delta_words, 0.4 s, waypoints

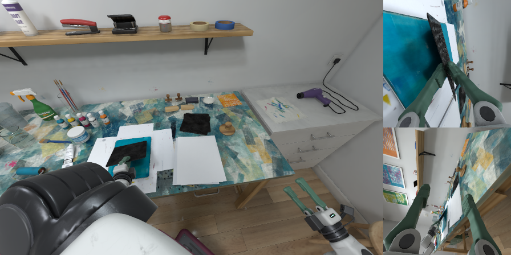R 376 518 187, -35 0 93, 0 100 0, 70. L -300 576 328, -26 40 88, -11 -92 38, 1. Camera 653, 0 73 68, 100 0 0

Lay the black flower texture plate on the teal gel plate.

R right 0 L right 3 down 34 near 9 tipaway 0 close 1
